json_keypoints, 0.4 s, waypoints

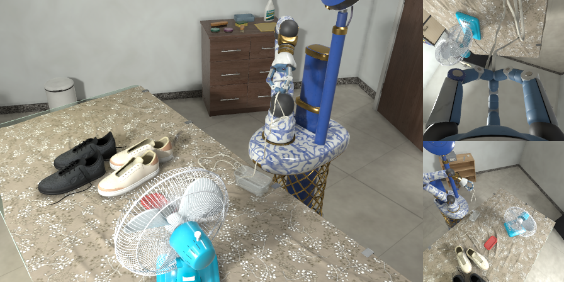R 276 180 470, 53 45 -72, -64 76 1, 0, tips 0 -8 134, 6 5 134, -7 4 134. Camera 1307 1118 1154, -50 -67 -55, -80 60 0
{"arm": {"points": [212.0, 125.8, 555.7, 282.0, 172.5, 469.5, 269.0, 187.9, 469.7], "thumb": [0.0, -7.8, 133.6], "index": [6.2, 4.6, 133.6], "middle": [-7.4, 4.5, 133.5]}}

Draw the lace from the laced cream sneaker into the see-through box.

{"arm": {"points": [212.0, 125.8, 555.7, 281.9, 172.5, 469.5, 269.0, 187.8, 469.7], "thumb": [0.0, 0.3, 127.4], "index": [-4.2, -2.5, 125.1], "middle": [2.5, -1.7, 125.4]}}
